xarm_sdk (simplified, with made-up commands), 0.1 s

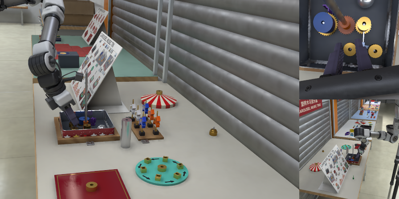R 599 -71 47, 43 12 -89, 28 -96 0, 22. Base. Camera 496 -1214 509, 29 90 -31, 96 -28 7
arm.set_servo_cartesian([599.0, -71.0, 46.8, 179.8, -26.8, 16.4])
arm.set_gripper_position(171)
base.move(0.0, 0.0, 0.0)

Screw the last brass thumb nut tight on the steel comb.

arm.set_servo_cartesian([599.7, -71.4, 46.8, 179.7, -26.8, -12.1])
arm.set_gripper_position(0)
base.move(-0.1, -0.1, 0.0)
